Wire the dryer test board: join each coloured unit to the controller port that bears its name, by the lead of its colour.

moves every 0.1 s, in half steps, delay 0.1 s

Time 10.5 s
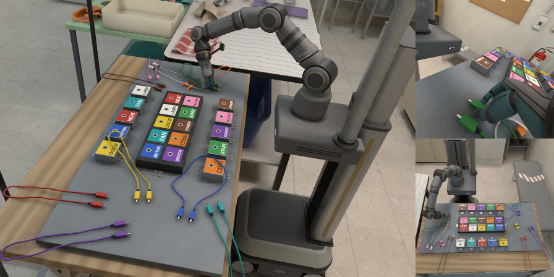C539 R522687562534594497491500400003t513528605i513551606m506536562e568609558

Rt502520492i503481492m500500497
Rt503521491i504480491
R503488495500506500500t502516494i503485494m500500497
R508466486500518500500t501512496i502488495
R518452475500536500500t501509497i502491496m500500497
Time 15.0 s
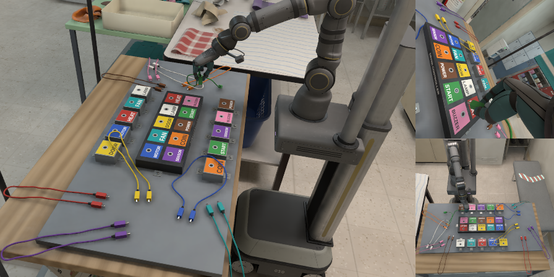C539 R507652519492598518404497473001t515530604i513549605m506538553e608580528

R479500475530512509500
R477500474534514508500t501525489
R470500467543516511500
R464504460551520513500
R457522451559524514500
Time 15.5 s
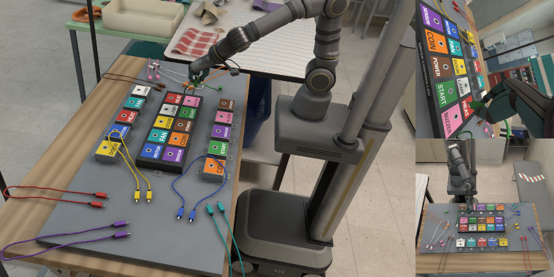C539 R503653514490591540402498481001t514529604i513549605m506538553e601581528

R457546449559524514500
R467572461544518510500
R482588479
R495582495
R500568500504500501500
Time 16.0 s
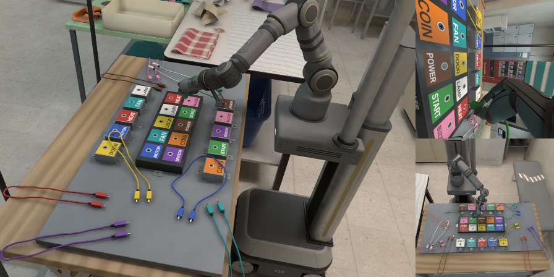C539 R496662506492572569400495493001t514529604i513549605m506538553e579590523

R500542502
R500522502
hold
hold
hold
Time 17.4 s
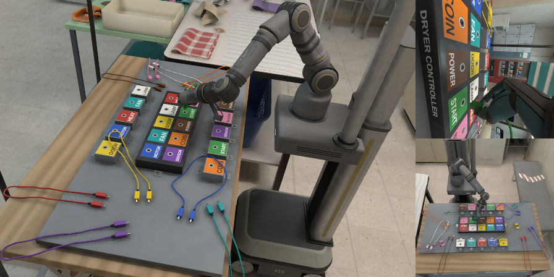C539 R496671507491570570400494493001t514529604i513549605m506538553e575593521

hold
hold
R498504502495500495500
R498508502492500489500
R498512502492500489500
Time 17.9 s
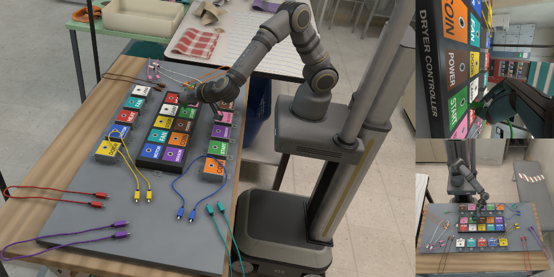C539 R496671507492571570400495493001t513530604i513549605m506538553e575593521

R500512502
R500510502
R500510502
R500510502
R500510500
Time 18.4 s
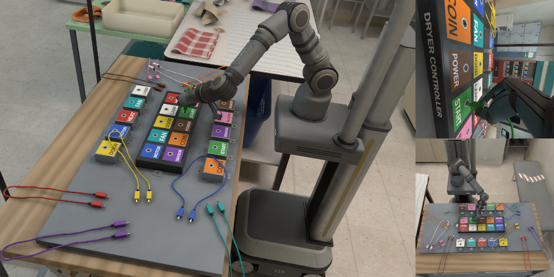C539 R496673507495573568400499493001t512530604i513549605m506538553e574594522

hold
hold
hold
R501504504
hold
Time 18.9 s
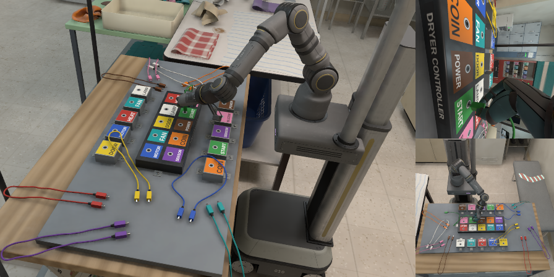C539 R495674507495573568400499493001t511530604i513549605m506538553e573594522

hold
R500496502t506524489
R500488502
R500482502
R500478502
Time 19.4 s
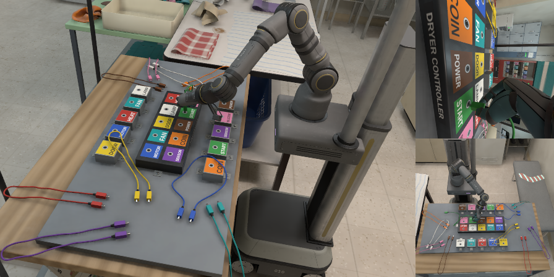C539 R496674507495573568400499493001t512530604i513549605m506538553e574594522

R500486502
R500496502
hold
hold
hold
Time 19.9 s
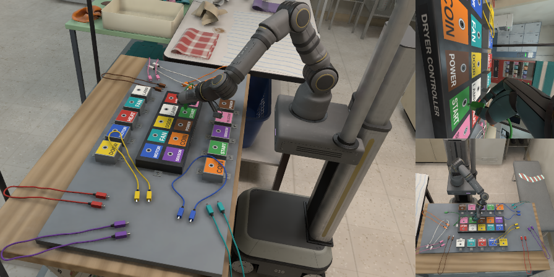C539 R496672507495573568400499493001t512530604i513549605m506538553e575593522

hold
R500504502497500509500
R500506502495500515500
R502506502495500515500
R500504502
R500504502
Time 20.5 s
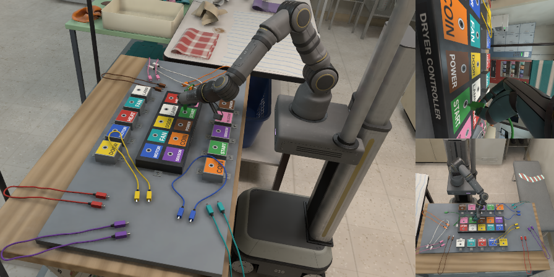C539 R496673507491574566400493494001t512530604i513549605m506538553e575593522

hold
hold
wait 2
R500498502
R500500502502500502500
R502502502
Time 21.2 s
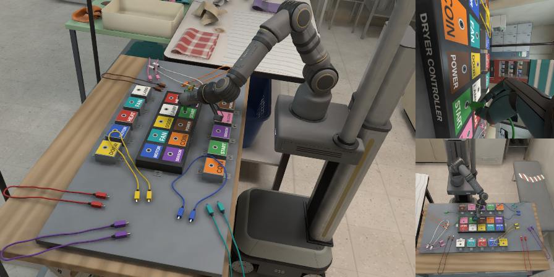C539 R496673507490575566401492494001t512530604i513549605m506538553e575593522

R500506502
R500508502
R500508502
R500508502t506524489
hold
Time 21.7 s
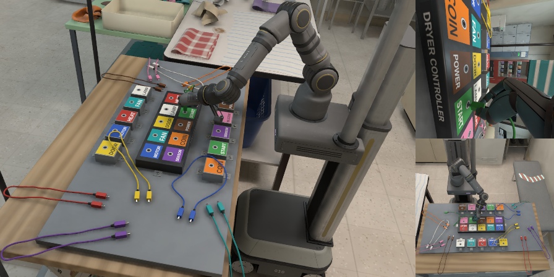C539 R496674507489574567401491493001t512530604i513549605m506538553e575593521

hold
hold
R501510504t507528486i506473486
R503514504t507529485i506473485
R505518503498496498500
R505520503498492498500i506472485
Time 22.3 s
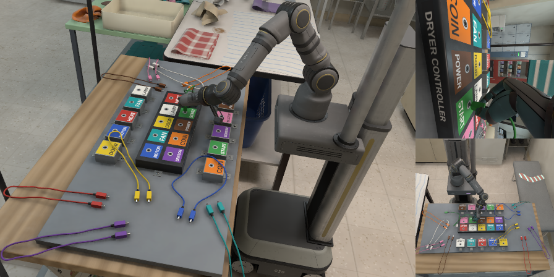C539 R496675507489574567401490493001t512530604i513549605m506538553e574594521

R507520505500482498500
R505520505500476498500
R505520507500468498500
R505520507500464498500
R505520507500460498500t506527486i506471484
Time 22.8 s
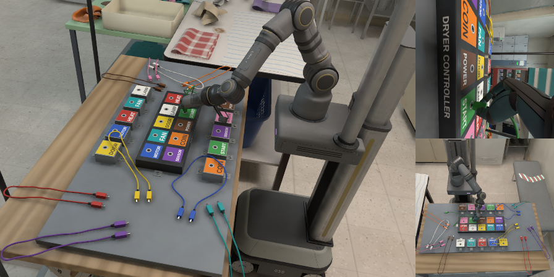C539 R496676507479573564403490479000t510532603i513550605m506538553e577592522

R505520507499462496500
R501508506499472496500
R501498504
R499498504500494498500
hold
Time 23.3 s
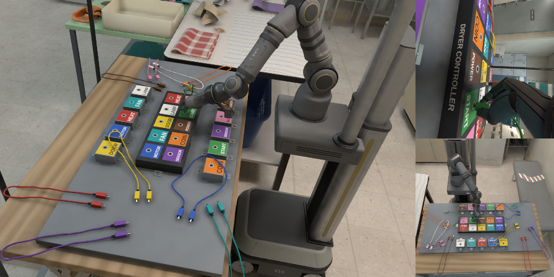C539 R496677507467574559409491460000t509532603i513550605m506538553e581589525

hold
hold
Rt503515495i502484494
R500498502t499500500i500499500
Rt500499500i500501500
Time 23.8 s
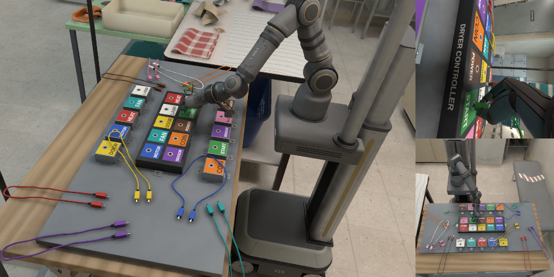C539 R496677507467574559409491460001t509531603i513550605m506538553e581589525

R499496504t500499500i500501500
R497490505502500498500t500499499i500501499
R495484505503500493500t500498500i500502500
R495478505503500491500t502492500i500506499m500499504
R494476503504500489500t503492501i500506500m500499503
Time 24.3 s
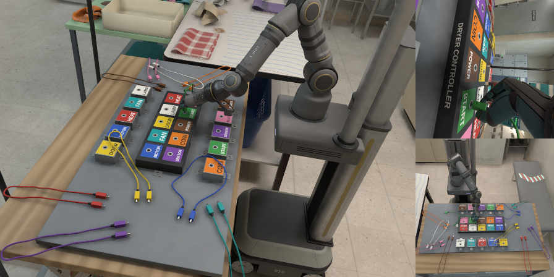C539 R496675507468574559409493460006t509528603i513554605m506538553e582588525

R493474505505500491500t503495501i500503500m500498506
R492476503505500491500m499499506
R494482503m499500505
hold
Rm500500502
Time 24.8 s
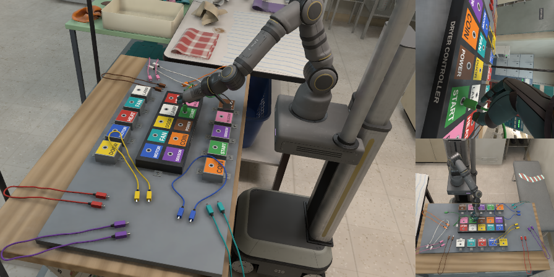C539 R495671508473574561408500460013t512521604i513558605m505536561e584587526

Rm500500501
R500500502
hold
Rt500505500i500496500
R502500502
Rt500505500i500495500
Rt500504500i500495500
Rt500504500i500495500
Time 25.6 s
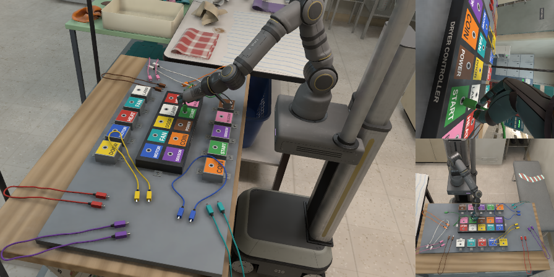C539 R495671508473574562408500460007t513526605i513554605m505536562e584587526

Rt500504500i500495500
Rt500505500i500495500
Rt500505500i501495500
R500502500t500505500i501494500
R500504500t500503499i500496499
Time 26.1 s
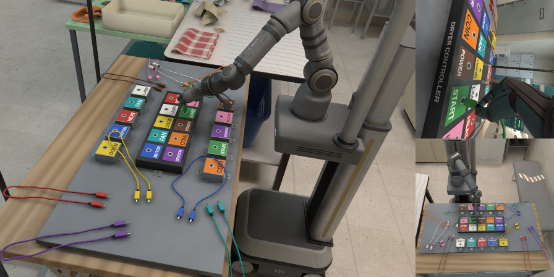C539 R495671508473574562408500460000t513531605i513548606m505536562e584587526

R502506498t501508497i501491497m500500499
R501508496t501513496i502486495m500500497
R503510495t502514496
R504510497m500500497
R504514499i503486495m500500497
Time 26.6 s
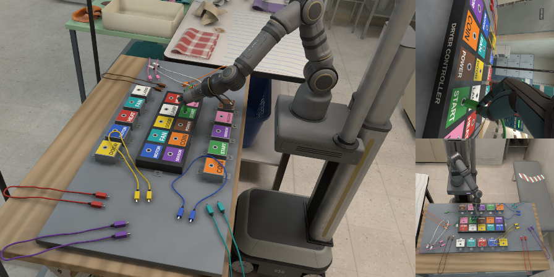C539 R495671507472574562408499460000t511533605i513547606m505536560e584587525

R504518501
R502520502m500500497
R503524504
R503526506
R503528508i501484494m500501498
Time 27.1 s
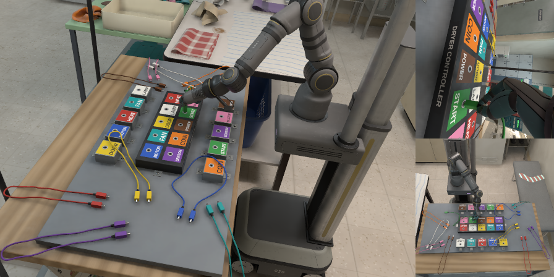C539 R496671506471574562409498460000t511535605i515548607m505536555e583587525

R503528508
hold
R499518506
R499510506
R497506507
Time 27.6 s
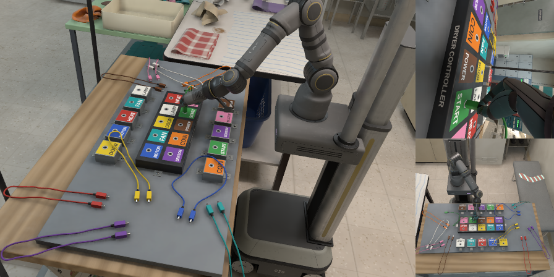C539 R496673506471573562409498460000t509534604i513548607m505537554e583588525

hold
R499506504
hold
hold
hold
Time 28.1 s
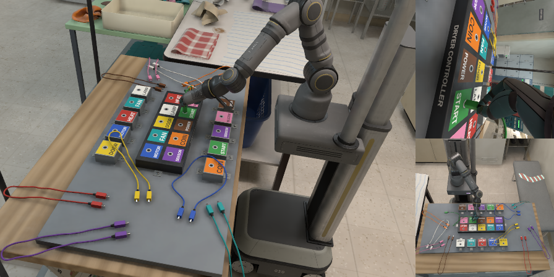C539 R496672507472574561409499460000t510534605i514547606m505537554e583588525

R501504504t504510496i502487495
R501500504t503501499i500496498m500499502
Rt503491500i499507499m500499506
R501498504t502488500i499511499m500500505
R502492500t502488500i500511499m500500503
R503482493t501493500i500507500m500500502
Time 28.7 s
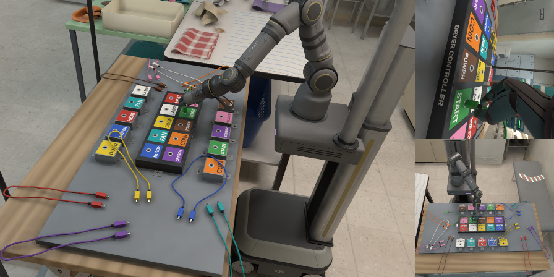C539 R496672507473574561408500460008t512525605i513554605m505537559e583588525

R509464480t500498500i500502500m500500502
R513448469m500500502
R518436462m500500502
R518436462m500500502
R512454474
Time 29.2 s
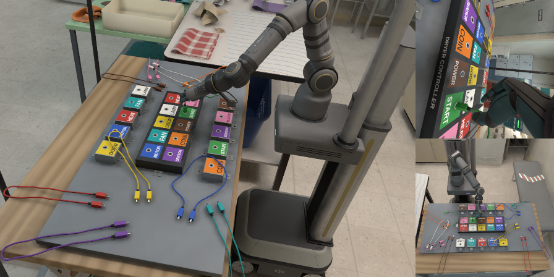C539 R498664502473574561408500460014t513521605i513558605m505536561e587586525

hold
R501492496
R500498500
hold
hold
R501486494491500497500t500494500i500506500
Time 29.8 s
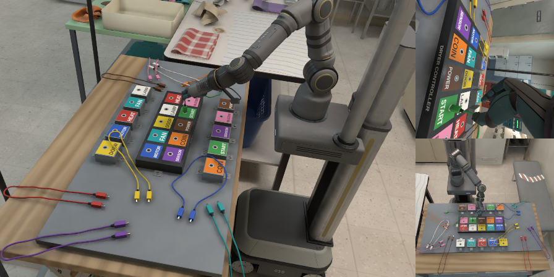C539 R499659499473574562408500460014t513521605i513558605m505536562e590585524

R503474481483500495500
R505476457461498488500
R508490432445498485500
R505500414430498484500
R504502406424498485500t500499500
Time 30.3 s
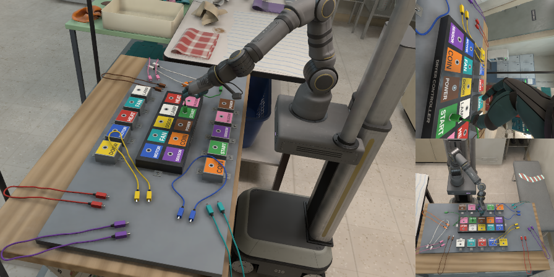C539 R500657493476584548409498460022t513515605i513564605m505536562e592584525

R498496405420500486500
R496488407419502488500e481506520
R489480413419506490500
R482470420419510492500
R475464429420512494500
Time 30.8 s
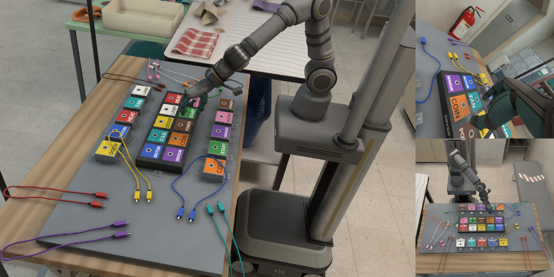C539 R501657472486599498408486465023t513515605i513564605m505536562e590584528

R471456438420516496500
R465448449420518498500
R459440461423520499500
R451432474423524501500
R443424490426528505500
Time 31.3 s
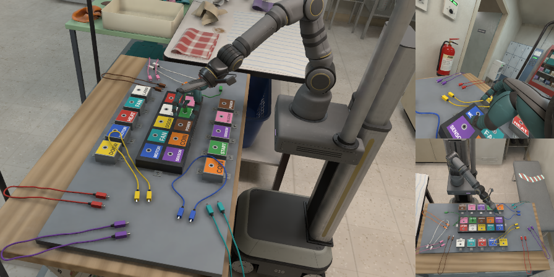C539 R495647457486584448404475486023t513515605i513564605m505536562e585586530

R437422509426534507500
R433424526431538510500
R431430545433542510500
R429436559435546509500
R430446573437550509500
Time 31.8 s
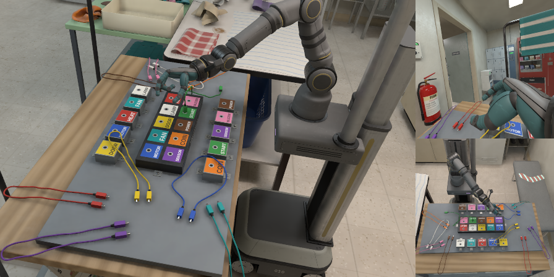C539 R482631457467548419406473522023t513515605i513564605m505536562e583587528

R432454585438552507500
R438466598442556506500
R442478612446558503500
R453490624448562503500
R460500631449564501500
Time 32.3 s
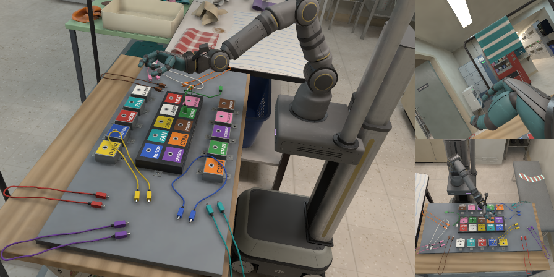C539 R467621474436512424423487562023t513515605i513564605m505536562e581589526

R469510635453566498500
R477520638455568496500
R490532642458568493500
R500542642462570490500
R516552639463570486500
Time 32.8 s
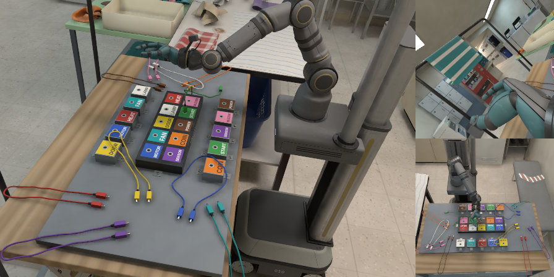C539 R460622502409493459458513590023t513515605i513564605m505536562e578591526

R529560633466572482500
R542568627468572479500
R552572621470572477500
R562576613471570473500
R573578605470570469500
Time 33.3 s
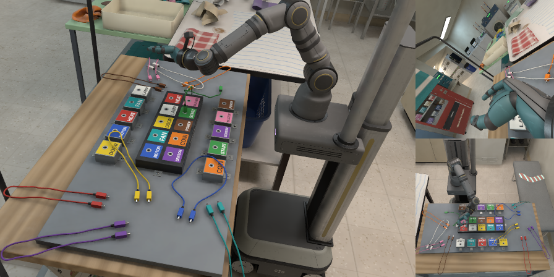C539 R465634531400500508507537593023t513515605i513564605m505536562e575593527

R583580591471568464500
R593580577471566462500
R602578563473564460500
R609576552472564458500
R612570539474562454500
